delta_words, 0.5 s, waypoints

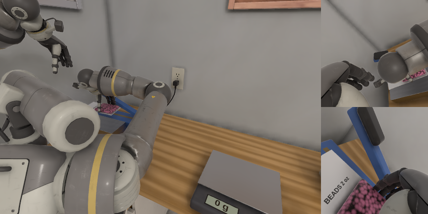R -272 370 771, 2 100 1, 33 -1 94, 74, tips 13 -6 105, 17 81 105, 3 81 105, -11 81 102, -22 74 92. L -334 135 587, 0 100 0, 2 0 -100, 81, tips 13 10 103, 18 -89 104, 3 -89 105, -11 -90 102, -24 -88 86. Camera 1331, 1 43 90, 100 -2 0

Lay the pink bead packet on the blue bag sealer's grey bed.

R left 15 down 82 away 5 cw 5 tipleft 1 close 15t500506502i500497501m500497500r500499500l500502499 L right 0
